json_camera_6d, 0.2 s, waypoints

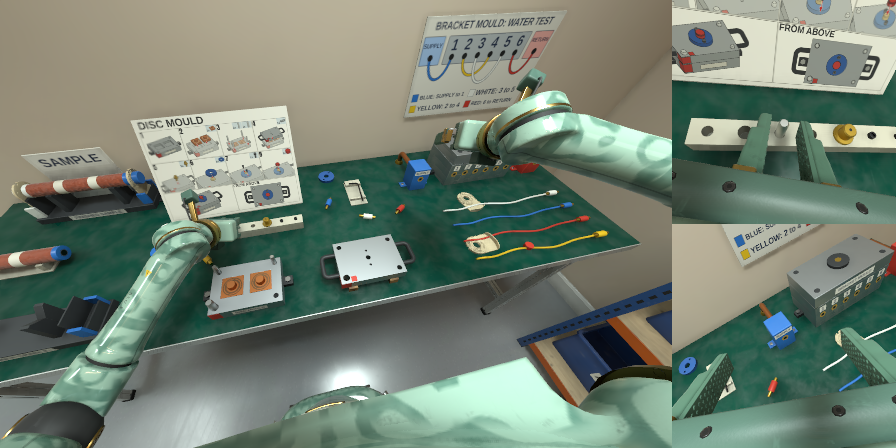R 287 -178 490, 15 -27 95, 98 16 -11, 110. L -294 -7 621, -4 -22 98, 100 -3 3, 27. Base. Head -12 51. Camera 560, 0 -63 -78
{"right": {"position": [0.287, -0.178, 0.490], "rotation": [0.120, -0.948, -0.293, 0.981, 0.158, -0.109], "gripper": 0.110}, "left": {"position": [-0.294, -0.007, 0.621], "rotation": [-0.018, -0.975, -0.220, 0.999, -0.025, 0.031], "gripper": 0.027}, "base": [0.000, 0.000, 0.000], "head": [-0.208, 0.889]}

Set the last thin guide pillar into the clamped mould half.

{"right": {"position": [0.287, -0.178, 0.490], "rotation": [0.120, -0.948, -0.294, 0.981, 0.158, -0.109], "gripper": 0.110}, "left": {"position": [-0.294, -0.008, 0.628], "rotation": [-0.025, -0.975, -0.219, 0.999, -0.031, 0.024], "gripper": 0.027}, "base": [0.000, 0.000, 0.000], "head": [-0.207, 0.889]}
